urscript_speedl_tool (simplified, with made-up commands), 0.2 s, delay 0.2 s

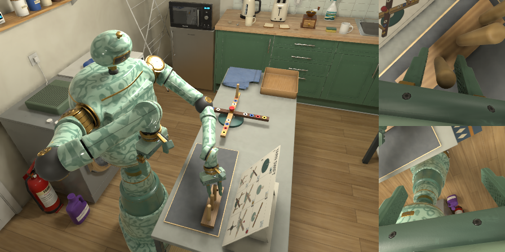R -139 685 619, 0 100 0, -52 0 -86, 110. L 88 1049 730, 13 91 -39, -95 1 -30, 40. Base. Camera 1127, -2 65 76, 100 3 0

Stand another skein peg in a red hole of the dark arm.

right: speedl(in_tool([0.000, 0.000, 0.000, 0.00, 0.00, 0.00]), a=5)
right: rq_move(0)
left: speedl(in_tool([0.000, 0.000, 0.000, 0.00, 0.00, 0.00]), a=5)
left: rq_move(250)
set_base([0.000, 0.000, 0.00])
